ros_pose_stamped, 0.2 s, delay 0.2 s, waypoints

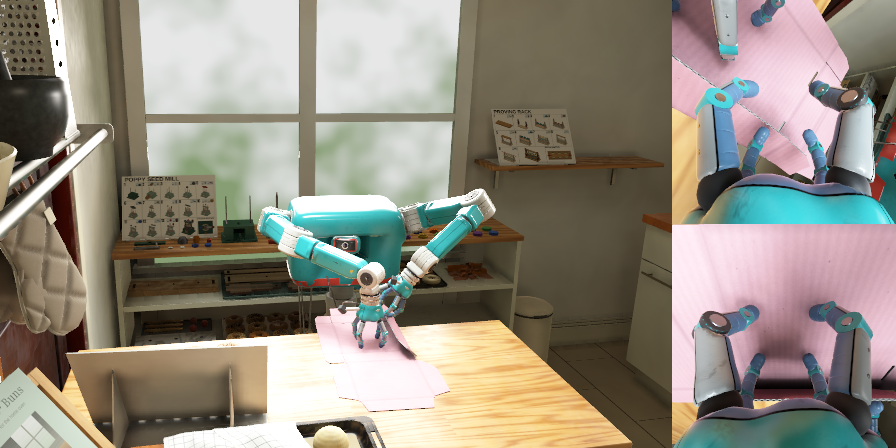R 560 -13 15, 0 0 -100, -68 73 0, 72, tips 0 -43 123, 43 0 123, 0 43 123, -43 0 123. L 440 53 66, -1 -65 -76, -1 -76 65, 64, tips 0 43 123, 43 0 123, 0 -35 121, -43 0 123. Base. Camera 2333 -434 891, -95 17 -27, 17 99 2
right_pose: {position: {x: 0.5603, y: -0.0128, z: 0.0152}, orientation: {x: -0.367, y: 0.930, z: 0.002, w: 0.000}}
right_gripper: {position: 0.0724}
right_thumb: {thumb_x: 0.0000, thumb_y: -0.0427, thumb_z: 0.1232}
right_index: {index_x: 0.0430, index_y: 0.0000, index_z: 0.1231}
right_middle: {middle_x: 0.0000, middle_y: 0.0431, middle_z: 0.1231}
right_ring: {ring_x: -0.0431, ring_y: 0.0000, ring_z: 0.1231}
left_pose: {position: {x: 0.4395, y: 0.0535, z: 0.0662}, orientation: {x: 0.939, y: -0.008, z: -0.001, w: 0.345}}
left_gripper: {position: 0.0643}
left_thumb: {thumb_x: 0.0000, thumb_y: 0.0431, thumb_z: 0.1234}
left_index: {index_x: 0.0430, index_y: 0.0000, index_z: 0.1230}
left_middle: {middle_x: 0.0000, middle_y: -0.0346, middle_z: 0.1208}
left_ring: {ring_x: -0.0429, ring_y: 0.0000, ring_z: 0.1230}
base: {forward: 0.0000, left: 0.0000, turn_left: 0.000}

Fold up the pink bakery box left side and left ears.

right_pose: {position: {x: 0.5588, y: -0.0121, z: 0.0049}, orientation: {x: -0.367, y: 0.930, z: 0.004, w: 0.000}}
right_gripper: {position: 0.0727}
right_thumb: {thumb_x: 0.0000, thumb_y: -0.0434, thumb_z: 0.1233}
right_index: {index_x: 0.0426, index_y: 0.0000, index_z: 0.1244}
right_middle: {middle_x: 0.0000, middle_y: 0.0434, middle_z: 0.1233}
right_ring: {ring_x: -0.0442, ring_y: 0.0000, ring_z: 0.1238}
left_pose: {position: {x: 0.4398, y: 0.0489, z: 0.0696}, orientation: {x: 0.938, y: -0.010, z: -0.002, w: 0.346}}
left_gripper: {position: 0.0602}
left_thumb: {thumb_x: 0.0000, thumb_y: 0.0437, thumb_z: 0.1226}
left_index: {index_x: 0.0436, index_y: 0.0000, index_z: 0.1227}
left_middle: {middle_x: 0.0000, middle_y: -0.0314, middle_z: 0.1225}
left_ring: {ring_x: -0.0435, ring_y: 0.0000, ring_z: 0.1227}
base: {forward: -0.0005, left: 0.0000, turn_left: 0.000}
